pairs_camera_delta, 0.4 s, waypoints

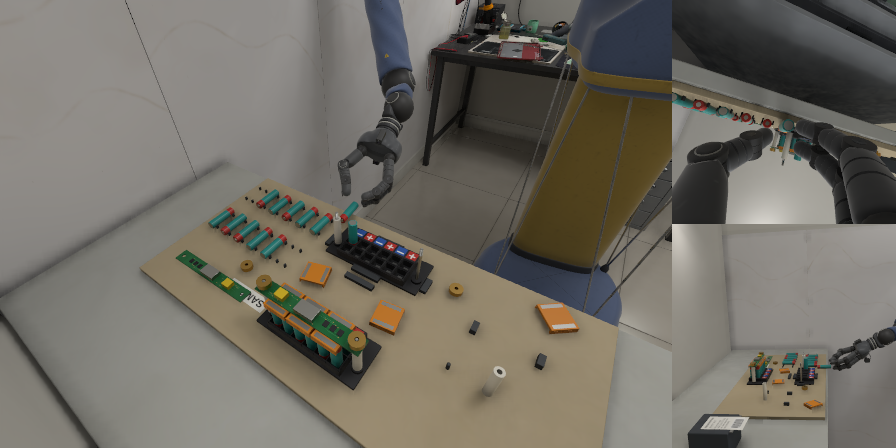R 51 -75 798, -42 86 -29, 90 38 -20, 27, tips 0 -26 177, 15 24 178, -15 24 178. Base. Camera 529, -5 -74 -67

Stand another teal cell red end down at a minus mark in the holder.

position x=+1 y=+10 z=+8 rotation rx=-25.2 ry=+12.0 rz=-1.6 grip=+1 thumb thumb_x=+0 thumb_y=+0 thumb_z=+0 index index_x=+0 index_y=+0 index_z=+0 middle middle_x=+0 middle_y=+0 middle_z=+0 | base forward=+0 left=+0 turn_left=+0.0
